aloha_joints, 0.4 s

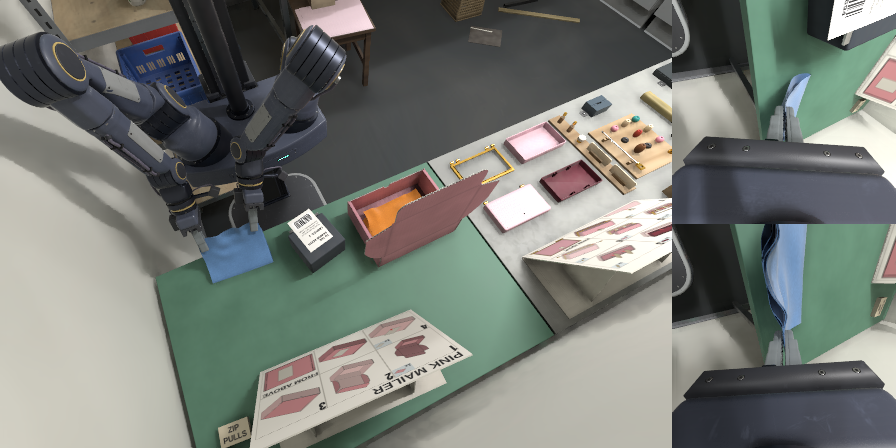R joints -6 31 -21 148 9 -33 -113, 352 -247 894, 52 -6 -85, 85 1 52, 3. L joints -26 59 25 126 54 -46 61, 353 -102 893, 49 -32 -81, 85 0 52, 3. Torso joints 563. Base. Camera 855 -50 1754, -42 17 -89, 42 90 -3
[-0.447, 1.028, 0.429, 2.196, 0.940, -0.807, 1.057, 0.03, -0.111, 0.540, -0.365, 2.585, 0.158, -0.581, -1.968, 0.03, 0.563, 0.000, 0.000, 0.000]

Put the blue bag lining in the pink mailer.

[-0.456, 0.830, 0.429, 2.157, 1.297, -0.620, 0.757, 0.03, -0.582, 0.340, -0.744, 2.508, 0.615, -0.171, -2.353, 0.03, 0.563, 0.000, 0.000, 0.000]
